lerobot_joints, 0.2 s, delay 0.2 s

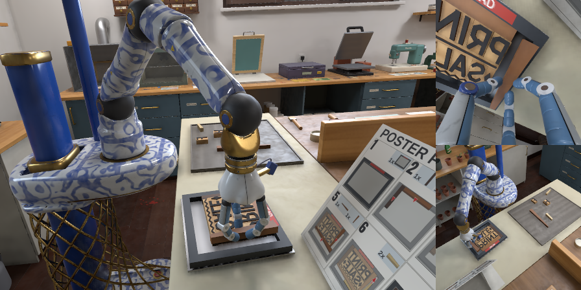R joints 51 42 -4 85 3 53 31, 380 -424 64, 0 0 -100, 7 -100 0, 21, tips 0 -20 147, 14 10 145, -15 10 146. Torso joints 573. Base. Camera 298 -879 452, 8 92 -39, 99 -11 -4
{"j1.pos": 50.6, "j2.pos": 41.7, "j3.pos": -3.5, "j4.pos": 85.2, "j5.pos": 2.8, "j6.pos": 53.3, "j7.pos": 30.9, "grip.pos": 14, "thumb_x.pos": 0.0, "thumb_y.pos": -19.9, "thumb_z.pos": 146.9, "index_x.pos": 14.1, "index_y.pos": 9.8, "index_z.pos": 145.4, "middle_x.pos": -14.6, "middle_y.pos": 10.2, "middle_z.pos": 145.6, "t1.pos": 572.8, "forward.pos": 0.0, "left.pos": 0.0, "turn_left.pos": 0.0}

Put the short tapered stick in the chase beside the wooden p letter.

{"j1.pos": 50.0, "j2.pos": 41.9, "j3.pos": -3.9, "j4.pos": 85.4, "j5.pos": 2.4, "j6.pos": 52.9, "j7.pos": 31.5, "grip.pos": 4, "thumb_x.pos": 0.0, "thumb_y.pos": -15.4, "thumb_z.pos": 145.5, "index_x.pos": 12.3, "index_y.pos": 7.0, "index_z.pos": 144.9, "middle_x.pos": -12.9, "middle_y.pos": 8.0, "middle_z.pos": 144.6, "t1.pos": 572.7, "forward.pos": 0.0, "left.pos": 0.0, "turn_left.pos": 0.0}
